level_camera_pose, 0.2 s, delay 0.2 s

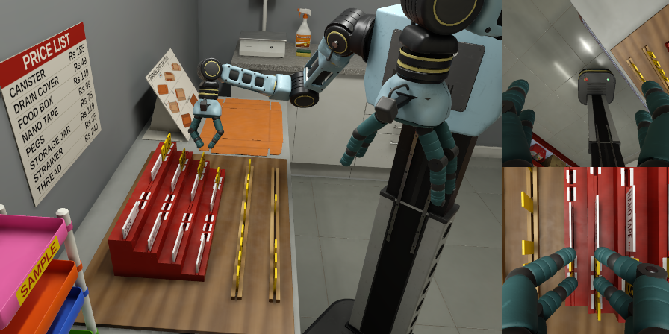R -116 579 1098, -3 92 -39, -100 -1 5, 18, tips 19 -17 131, 19 17 131, -19 17 131, -19 -17 131. L 209 282 474, 0 100 0, -73 0 68, 112, tips 19 66 131, 19 -66 131, -19 -66 131, -19 66 131. Base. Camera 774, 2 51 86, 100 -4 0
R471645524497592461400499505018t500500500i500500500m500500500r500500500 L552571368500600500427500568112t500500500i500500500m500500500r500500500 B500500500

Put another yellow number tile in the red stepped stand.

R496658525498592461400500505017i500499501m500501500 L552570368
